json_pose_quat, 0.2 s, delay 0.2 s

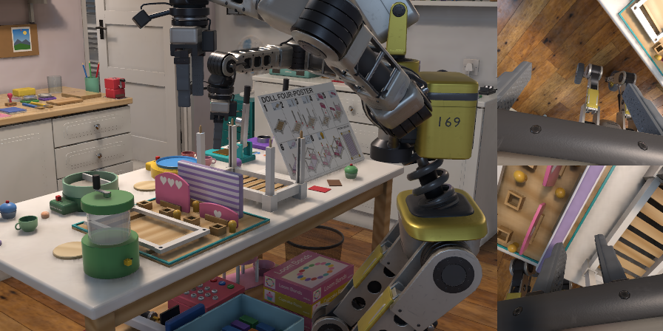R 464 -212 190, 8 -1 -100, 16 -99 3, 35. L 427 283 400, 0 0 -100, 0 -100 0, 110. Base. Camera 199 1369 580, 11 -96 -27, -99 -11 0
{"right": {"position": [0.464, -0.212, 0.190], "rotation": [0.010, 0.996, 0.082, 0.038], "gripper": 0.035}, "left": {"position": [0.427, 0.283, 0.400], "rotation": [0.000, 1.000, 0.000, 0.000], "gripper": 0.110}, "base": [0.000, 0.000, 0.000]}

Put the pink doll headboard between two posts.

{"right": {"position": [0.545, -0.204, 0.161], "rotation": [0.016, 0.986, -0.151, 0.063]}}
